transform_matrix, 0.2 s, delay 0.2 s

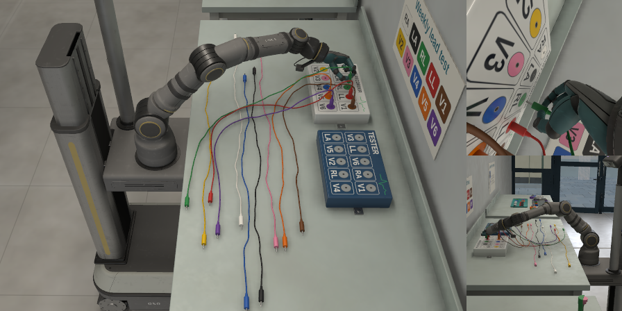R 687 131 933, 54 -68 -50, 78 62 1, 1, tips 15 29 90, 15 48 91, 5 38 53. Base. Camera 333 -1155 1917, -1 69 -72, 100 1 -1
matrix: -0.305 0.783 0.543 0.687 0.392 0.622 -0.678 0.131 -0.868 0.006 -0.496 0.933; gripper: 0.001; thumb: 0.015 0.029 0.090; index: 0.015 0.048 0.091; middle: 0.005 0.038 0.053
base: 0.000 0.000 0.000

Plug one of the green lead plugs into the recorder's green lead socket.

matrix: -0.306 0.783 0.542 0.687 0.394 0.622 -0.677 0.131 -0.867 0.006 -0.499 0.921; gripper: 0.000; thumb: 0.016 0.037 0.086; index: 0.017 0.040 0.086
